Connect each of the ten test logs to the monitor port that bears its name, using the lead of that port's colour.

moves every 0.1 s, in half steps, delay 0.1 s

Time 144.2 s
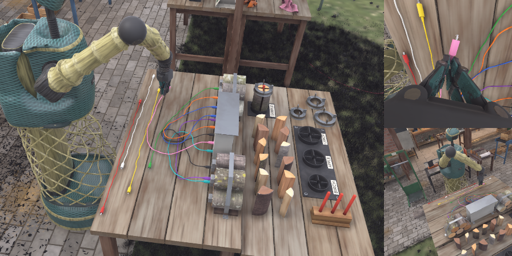C542 R479814684500600500582500442005e447679598

R602468542500566500500e509506551
R603476544499566499500e513512560
R606480544500564497500
R609482543500564497500
R607486542500564497500e518532567
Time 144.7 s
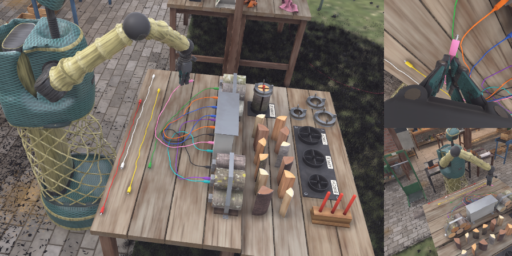C542 R507807696499600500533500406005e451683613

R607492539500562497500
R599506530501554499500
R586520523501540499500
R559528512500522497500
R534528501500508497500
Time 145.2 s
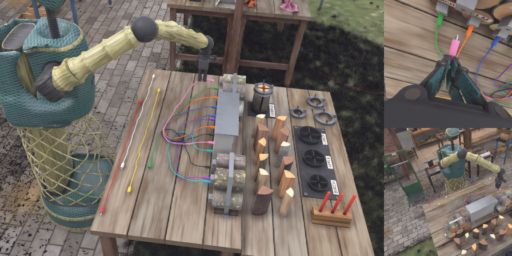C542 R531809704499600500491500400005e457695628

R513518498
hold
hold
R500500500
hold
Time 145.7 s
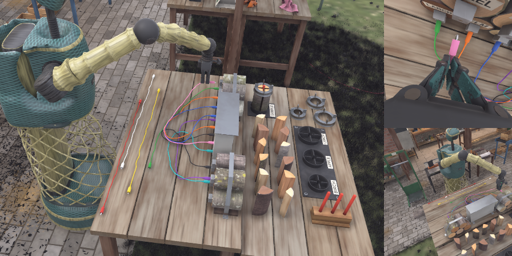C542 R532811704500600500491500400005e457697628

hold
R512500505500506500500
R520500510500510500500
R523500507499508499500
R518500500
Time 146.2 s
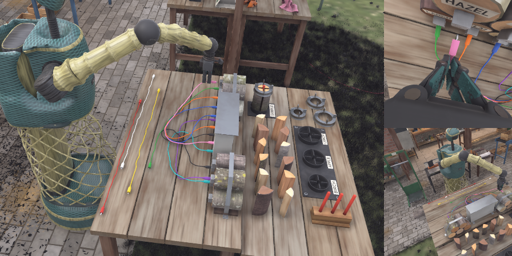C542 R536812705500600500486500401005e458700631

R515498498e508514497
R515498498e510514495
R515500498
R515500498
R518500498
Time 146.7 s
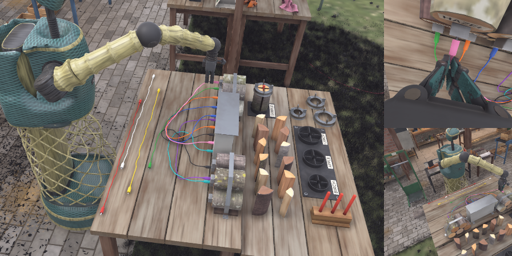C542 R539811705500600500486500401005e460703631

R521500497
hold
R513500498
hold
hold
hold
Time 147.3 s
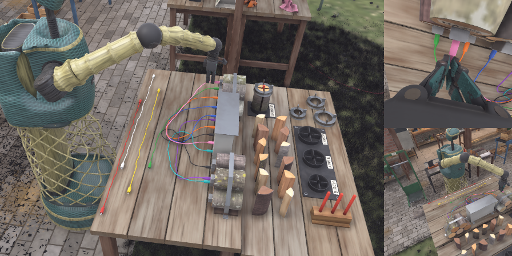C542 R540811705499600500486500401005e461704631

hold
R507500498
R499500499500500497512
hold
hold
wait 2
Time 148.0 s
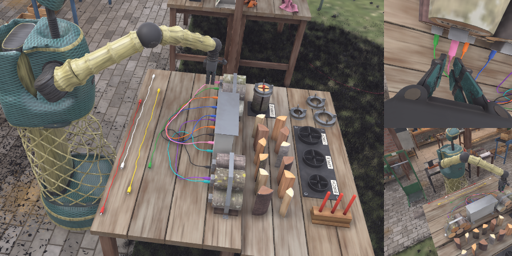C542 R540811705500600500486500401018e460703631

R497500500
R496496502
R489484501
R476472503500498500500
R453456504500488500500
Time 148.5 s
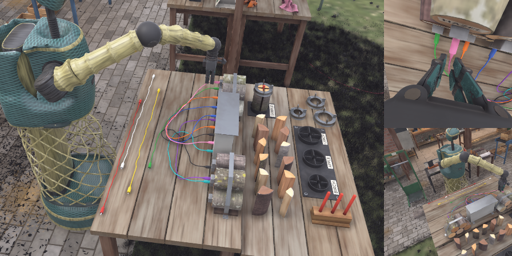C542 R538809705501600500486500401018e458699630

R432448507500474500500
R412462505501458501500e472446462
R402488501501446501512e479458454
R401512500500440503500e486470458
R402522501499438501500e491480465
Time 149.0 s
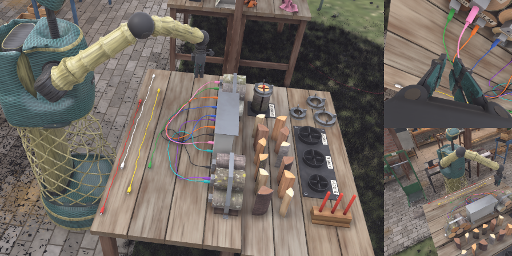C542 R517802706501600500520500402026e451686621

R401532503499438501500e495490469
R402536501501438501500e500496473
R405538501501438501500e502498477
R406540500500440503500e505504483
R405542501499440501500e506508490
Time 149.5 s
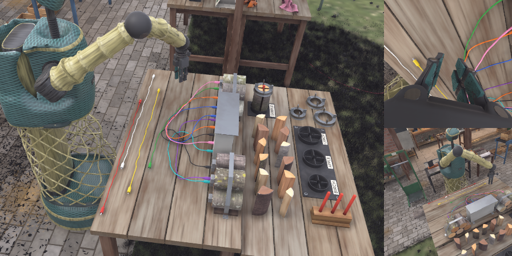C542 R491811705501600500571500430030e451684615

R407542502500438500500e508510494
R409546502501438501500e510514498
R414552501500442503500e513520506
R428558500499452501500e515524516
R445558502500466500500e515524522
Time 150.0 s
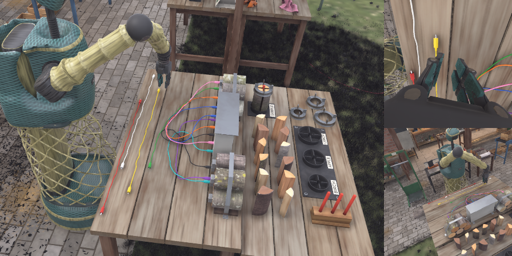C542 R467824705500600500598500478030e453687616

R469548502500482500500e512522519
R490536499e509518514
R499520499501498501500e506510508
Re501502501
hold
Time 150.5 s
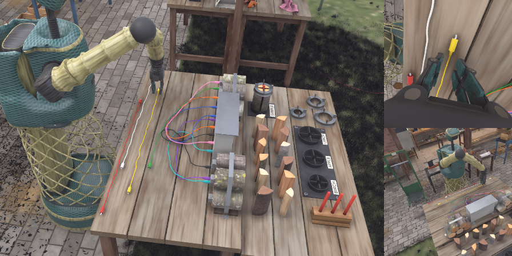C542 R461834705500600500600500491030e455691620

hold
hold
hold
R500514503500500500490
R500526503
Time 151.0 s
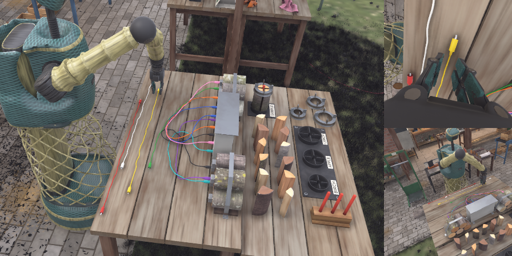C542 R461835705500600500600500491029e455692620

R500530503
R500524503
R500518500
R500512500e506510505
R500508500e504508501
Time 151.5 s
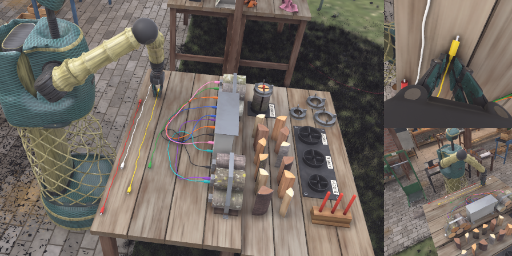C542 R461841706500600500600500491020e457695624

Re501504501
hold
R500504500500500500480
hold
hold
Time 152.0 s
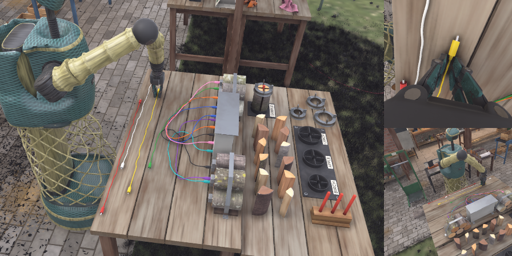C542 R462841706500600500600500491006e457695624

hold
hold
hold
R500482500500502500500
R501458499500506500500
R508426497500522500500e476456470
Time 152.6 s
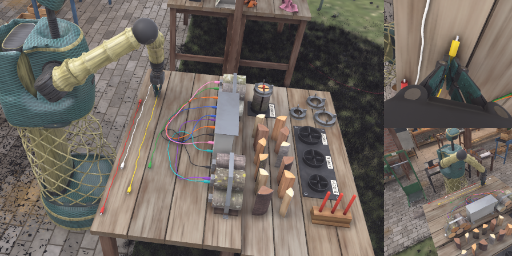C542 R462837705501600501599500489005e456692622

R518406492500540500500e467446462
R542402483500554500500e466446457
R566412474499562501500e472456456
R589432467499566501500e481472461
R600454460500566500500e488486471
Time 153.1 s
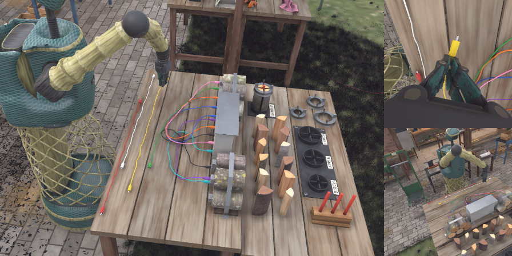C542 R476814700500600500582500442006e448680611

R608468457500566500500e496494480
R609474456499566499500e501500490
R611478457499564499500
R609480456499564499500
R611482457499564499500
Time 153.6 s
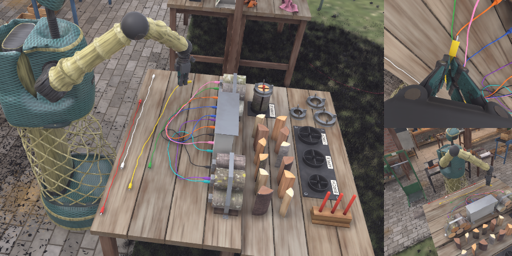C542 R505807689500600500533500406006e449680608

R607486459499562499500e515518508
R597506466500552497500e522530509
R582526474500538497500e526538515
R555534487499522499500
R531530495499508499500
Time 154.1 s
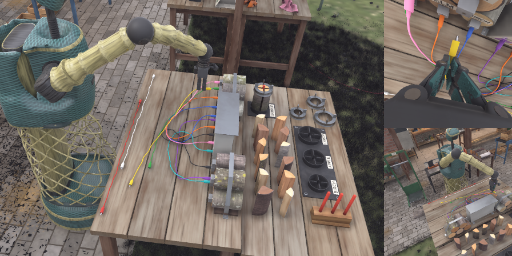C542 R529809681500600500491500400006e455689611

R510518501
hold
hold
hold
R512500505500504500500
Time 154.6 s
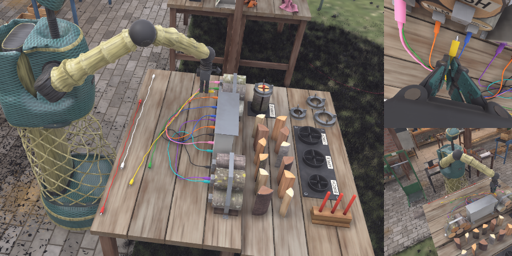C542 R531811681500600500491500400006e456690612

R522500509500508500500
R523500507
R517500502
R514498499501500499500
R514498499
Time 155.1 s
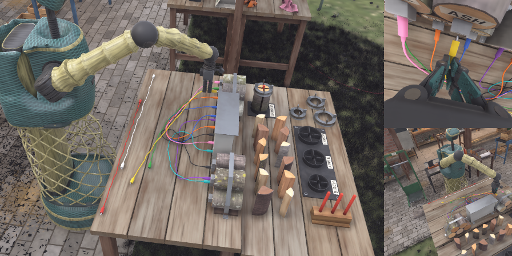C542 R536811682500600500487500401006e457693614

R514500499
R517500499
R518500498
R520500496
R517500496
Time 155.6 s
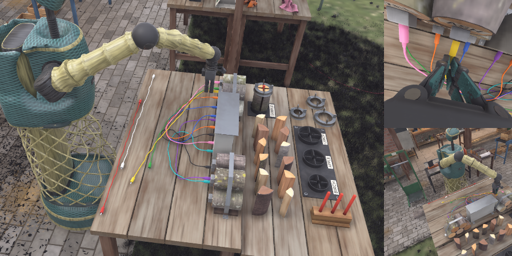C542 R538811682500600500487500401005e459695614

hold
hold
hold
R506500500
R500500500500500497512
hold
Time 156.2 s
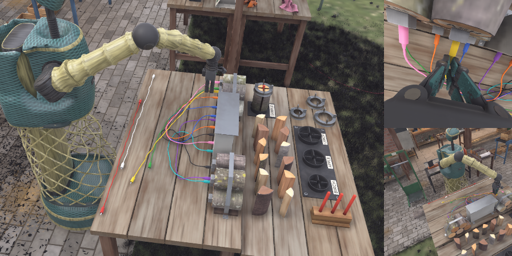C542 R538811682500600500487500401010e458695614

R497498500
hold
hold
hold
R497498500
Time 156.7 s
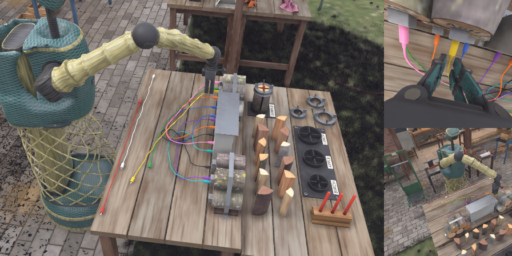C542 R538811682500600500487500401018e458694614

R487484502e494488492
R474468499500502500500e484472488
R455456481500508500500e467448476
R437452460500514500500e454432462
R427462429500522500500e446426446
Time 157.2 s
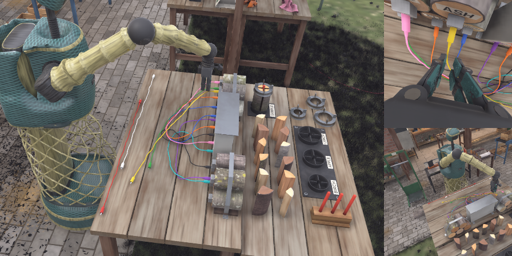C542 R529803678501600500482500402018e451684609

R425480404499528501540e443430438
R427494389500532503540e444438437
R430502386500534503540e445446438
R431506388499536501531e446454441
R431508388499534501500
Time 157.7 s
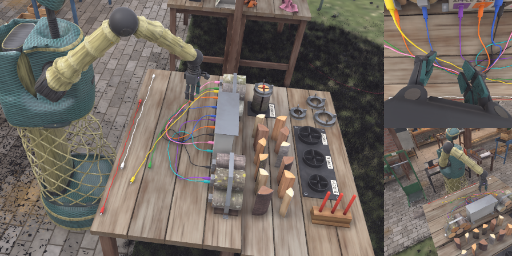C542 R510801649501600500454501411070e436668592

R433510386499534501500
R433510386499534501500
R433512386499534501500e449470449
R433514386499534501500
R433518386499534501500
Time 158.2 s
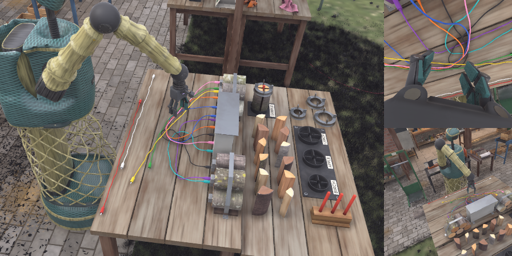C542 R493804618501600500429501430070e422658578

R433518389499534501500
R434518390499534501500e456484456
R434518388499534501500
R434520385499534501500
R434520388499534501500
